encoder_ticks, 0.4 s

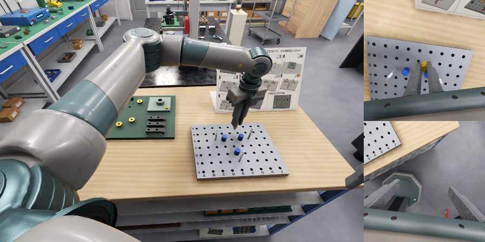R joints 103 55 -84 129 -73 98 -105, 453 -262 223, 0 0 -100, 0 -100 0, 128. L joints 93 24 -98 89 -87 84 -65, 653 94 84, 0 0 -100, 77 -64 0, 14. Torso joints 716. Base. Head 31 45. Camera 126 40 573, 60 36 -71, 51 -86 0
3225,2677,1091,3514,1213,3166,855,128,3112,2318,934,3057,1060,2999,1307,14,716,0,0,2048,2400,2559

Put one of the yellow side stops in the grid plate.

3224,2678,1091,3514,1212,3165,854,128,3100,2291,933,3034,1053,2993,1296,0,716,0,0,2048,2400,2559
